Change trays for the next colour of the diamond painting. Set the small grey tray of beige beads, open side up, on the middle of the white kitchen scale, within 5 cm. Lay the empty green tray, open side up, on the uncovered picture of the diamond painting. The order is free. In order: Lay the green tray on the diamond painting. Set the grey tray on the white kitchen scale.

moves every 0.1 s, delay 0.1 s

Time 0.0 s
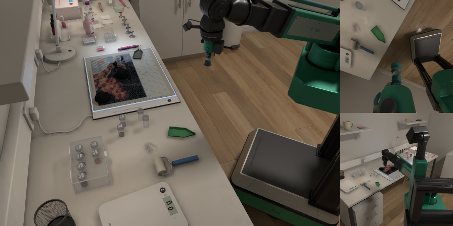C541 R531618446500600500546500589040e554577455

hold
R497503498
R493509495
R488518491
R483526487
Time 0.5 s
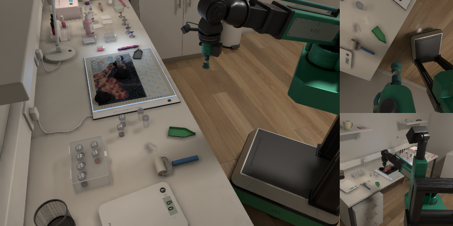C541 R529621445500600500546500589040e552579454

R479535484
R477540483
R478544483
R480546484
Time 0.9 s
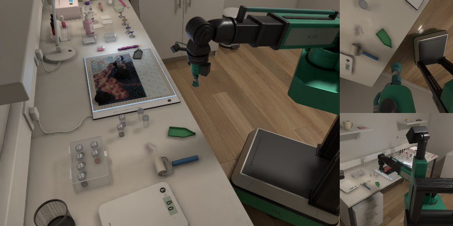C541 R519639437500600500547500589040e542594447

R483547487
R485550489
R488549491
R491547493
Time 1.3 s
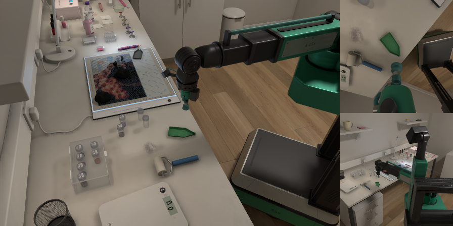C541 R513657433500600500546500589040e537607443

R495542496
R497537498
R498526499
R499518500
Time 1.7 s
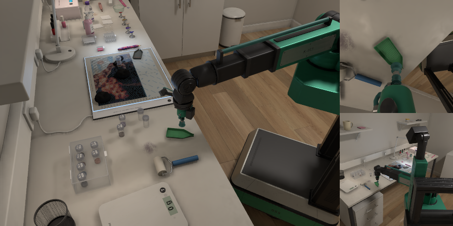C541 R511675431500600500546500589040e534623441

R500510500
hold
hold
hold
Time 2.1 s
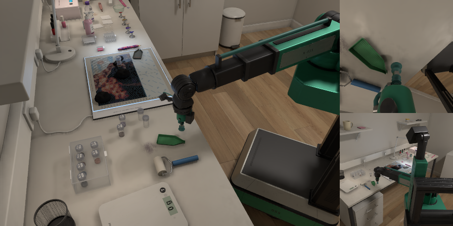C541 R511678431500600500546500589040e534628441

R496500496
R491500491
R486501486
R483503483
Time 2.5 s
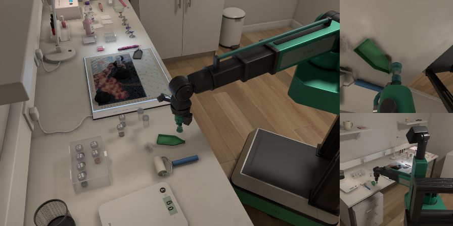C541 R508678428500600500546500589040e532628439

R483507482
R484511484
R490512491
R495511496
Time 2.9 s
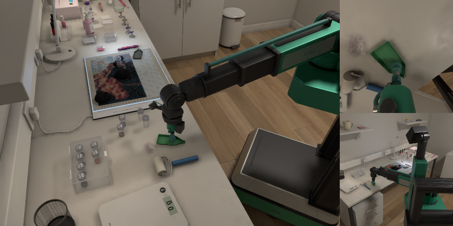C541 R501683421500600500546500589040e523631432

R499509498
R500506499
R500503500
hold
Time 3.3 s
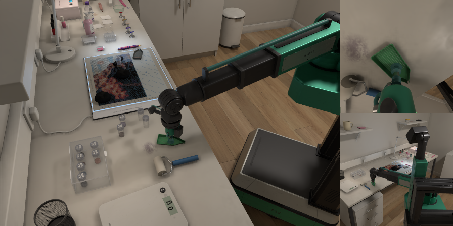C541 R501685421500600500546500589040e523634431

R500501501500500500460
hold
R500500500
hold
hold
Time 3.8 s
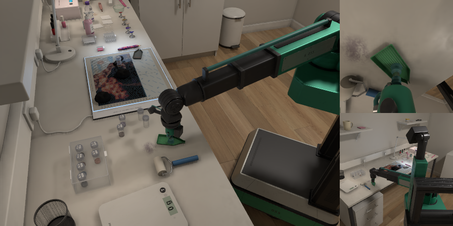C541 R501685421500600500546500589040e523634431

hold
hold
hold
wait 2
R500492500
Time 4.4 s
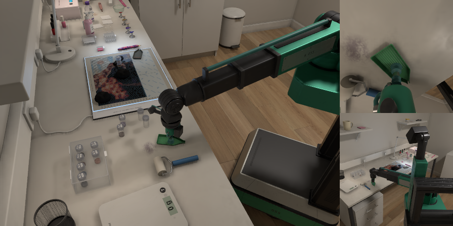C541 R501685421500600500546500589000e523634431

R499481501
R497469505
R492462512
R484464524
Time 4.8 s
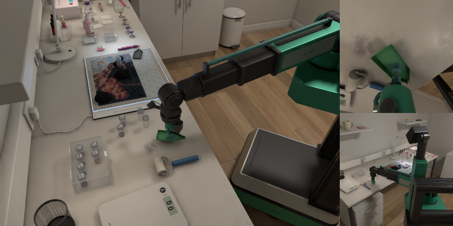C541 R500678421500600500546500589000e523627432

R476471536
R471480544
R470489545
R468494547
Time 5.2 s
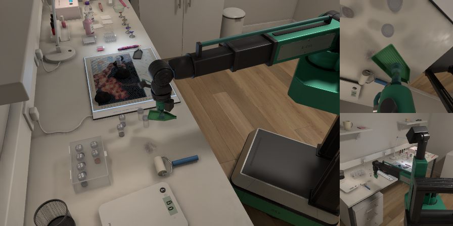C541 R491665435500600500546500589000e515616444

R469498547
R469500547
R469500546
R469500546
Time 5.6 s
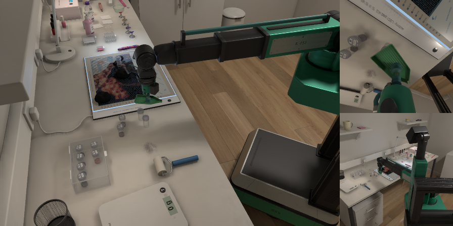C541 R478664456500600500546500589000e502615461

R468501548
R469503548
R469506546
R471514544
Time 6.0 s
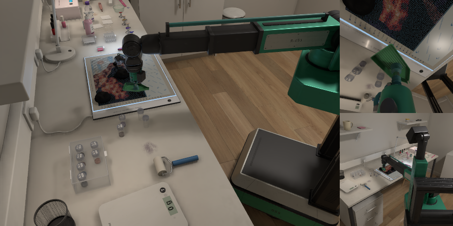C541 R464664476500600500546500589000e489616479

R472522542
R478527533
R484530524
R492526512
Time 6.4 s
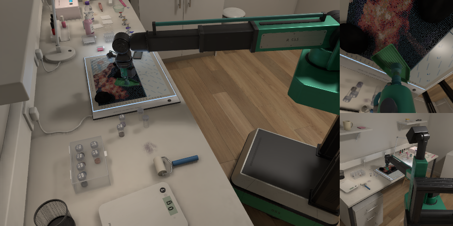C541 R453673494500600500546500589000e478623494

R496521506
R499513502
R500508501
R500505500
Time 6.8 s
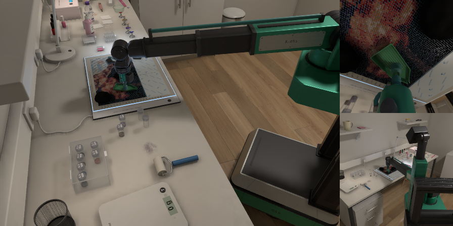C541 R451682497500600500546500589000e475631497

R500503500
hold
hold
R500501500500500500530
hold
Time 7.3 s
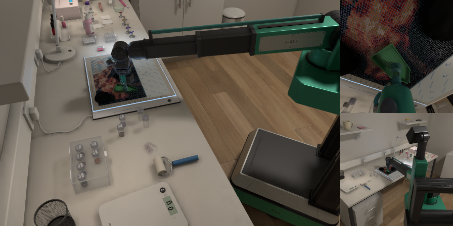C541 R451683497500600500546500589000e475632497

hold
hold
R500501500
hold
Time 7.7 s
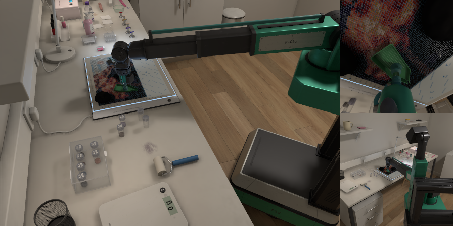C541 R451683497500600500546500589040e476632497

R500497500
R500489500
R501480505
R502472514
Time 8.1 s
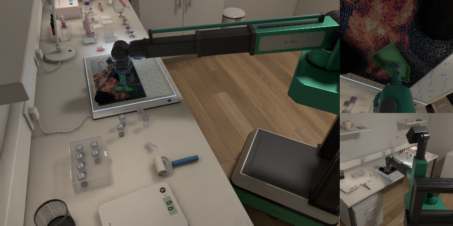C541 R451680497500600500546500589040e476628498

R503470527
R504474539
R505482547
R505489550
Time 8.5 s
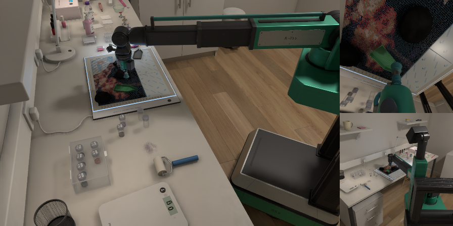C541 R452670508500600500546500589040e477621507

R505494552
R505498553
R505500553
R505500553
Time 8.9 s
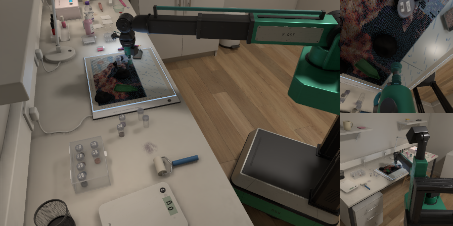C541 R454666530500600500546500589040e479618526

R505501551
R506502553
R506506552
R505509548
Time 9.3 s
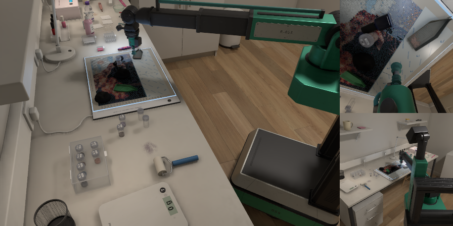C541 R457667552500600500546500589040e481618546

R504513542
R503516534
R502516522
R501514513
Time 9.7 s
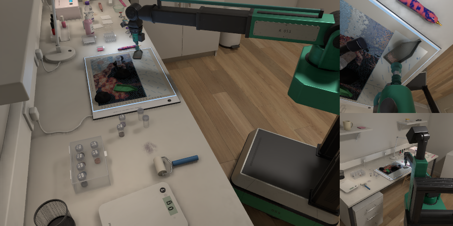C541 R458672570500600500546500589040e482623562

R501510505
hold
hold
hold
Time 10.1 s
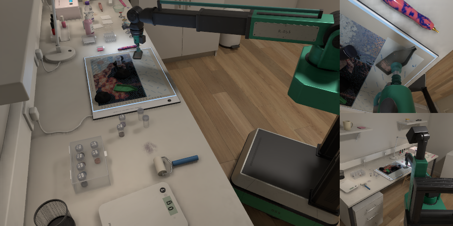C541 R459677574500600500546500589040e482627565

R499506499
R499512499
R499514500
R499512500
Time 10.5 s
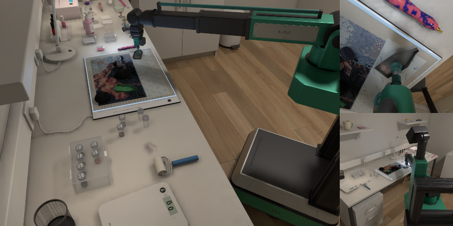C541 R459681574500600500546500589040e482630565

R500509500
R500506500
R500503500
hold
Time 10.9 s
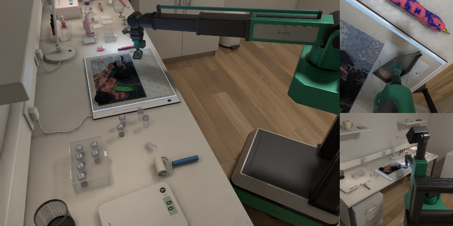C541 R459683574500600500546500589040e482633565

R500501500500500500460
hold
hold
hold
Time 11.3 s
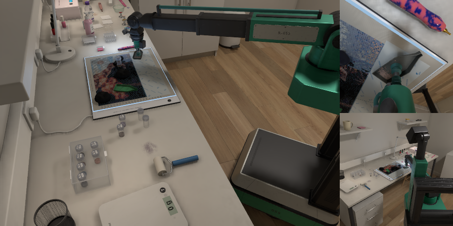C541 R459683574500600500546500589040e482633565

hold
hold
hold
hold
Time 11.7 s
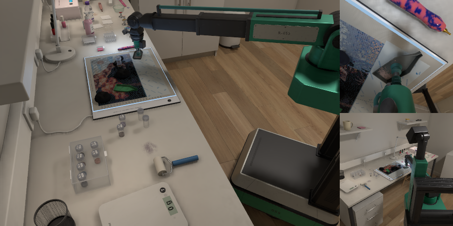C541 R459683574500600500546500589000e482633565

hold
hold
R500492500
R500482499
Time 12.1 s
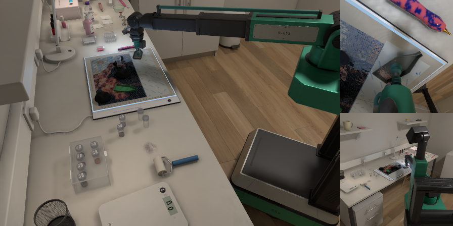C541 R459683574500600500546500589000e482633565

R501469494
R501461486
R503461471
R504466457
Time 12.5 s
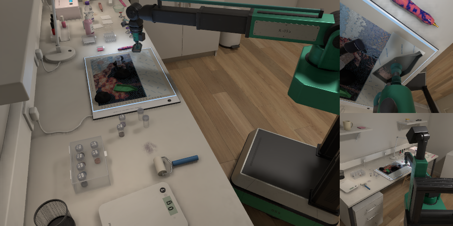C541 R459667567500600500546500589000e483619559

R506475445
R506486442
R506494439
R506498439
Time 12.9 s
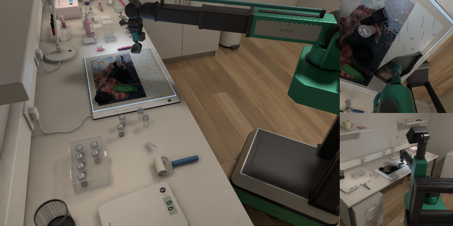C541 R461660546500600500546500589000e485612543

R506500438
R506500438
R506500438
R506500439
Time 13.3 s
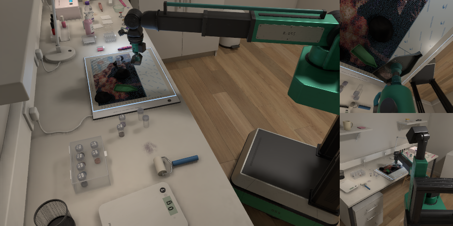C541 R464660519500600501546500589000e488612519

R506500439
R506500439
R506500439
R506500439
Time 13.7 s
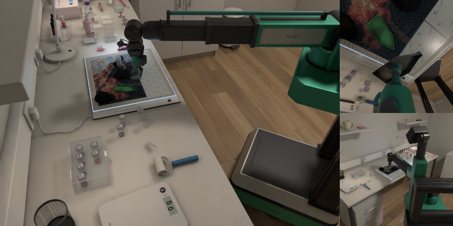C541 R466660493500600501546500589000e491612496

R506500440
R506500439
R506500440
R506500438
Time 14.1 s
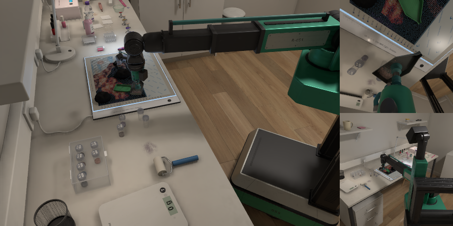C541 R469660466500600500546500589000e493612473

R506500440
R506500439
R506500439
R506500437
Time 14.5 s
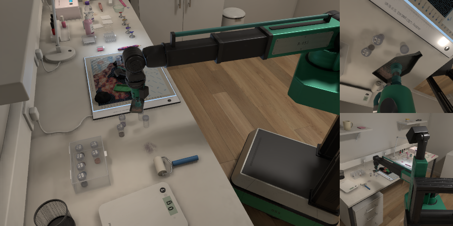C541 R471660437500600500546500589000e495612444

R507500438
R506500440
R506500438
R506500439
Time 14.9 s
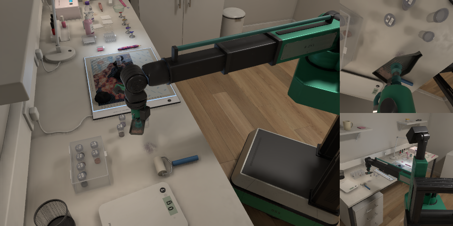C541 R474660413500600500546500589000e497612426

R506500440
R506499439
R506500437
R507500439
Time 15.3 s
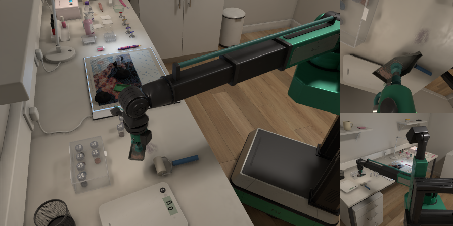C541 R476660387500600500546500589000e498612403

R506503441
R506508440
R505517444
R505525451
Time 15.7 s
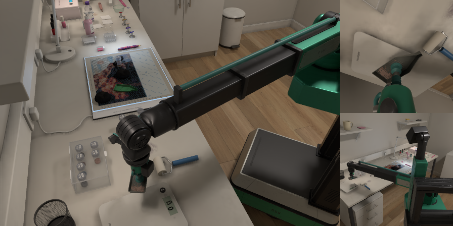C541 R479663361500600500546500589000e499613379

R504530463
R503531475
R502527487
R500520495
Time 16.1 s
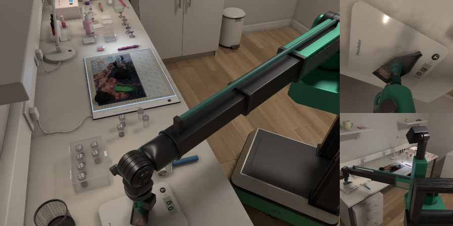C541 R480675346500600500546500589000e499624363

R500513499
R500507500
R500504500
R500502500
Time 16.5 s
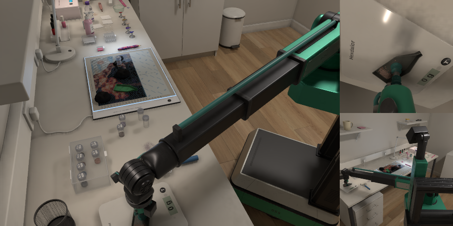C541 R480681346500600500546500589000e499630362

R500502500
hold
hold
R500502500500500500530
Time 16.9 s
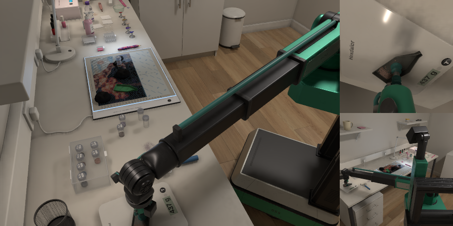C541 R480681346500600500546500589000e499631362

hold
hold
hold
hold
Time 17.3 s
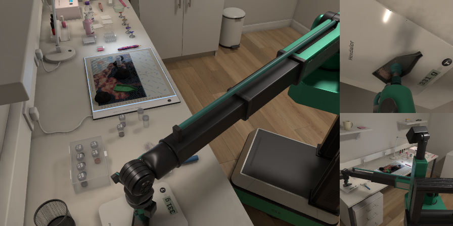C541 R480681346500600500546500589040e500631362

hold
R500500500
R500494500
R500486500
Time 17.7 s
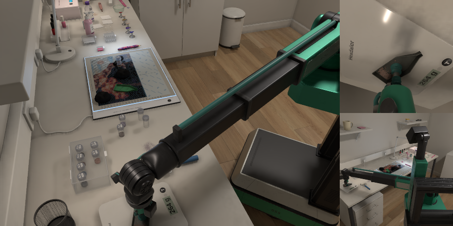C541 R480681346500600500546500589040e500631362

R500475500
R500464500
R500457500
R500453501
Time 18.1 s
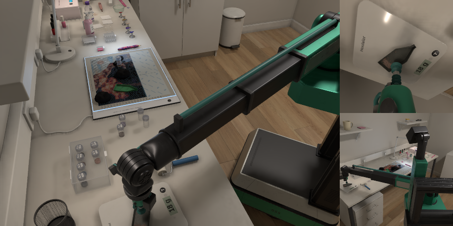C541 R480666346500600500546500589040e500617362

R500458501
R500465500
R500474500
R500483500
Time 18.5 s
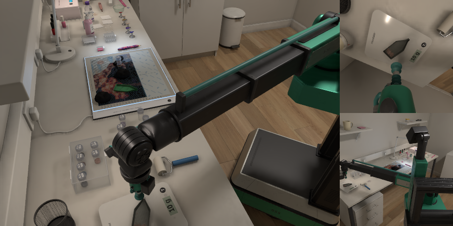C541 R480651346500600500546500589040e500604362

R500490500
hold
hold
hold
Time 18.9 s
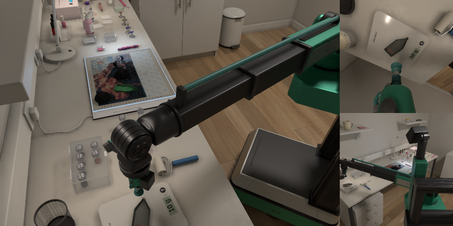C541 R480648346500600500546500589040e500602362

hold
hold
hold
hold
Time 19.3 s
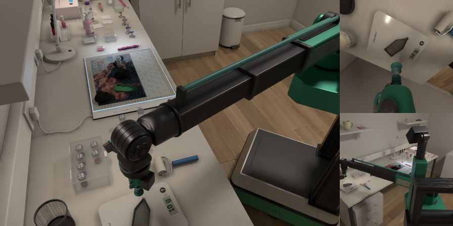C541 R480649346500600500546500589040e500602362

hold
hold
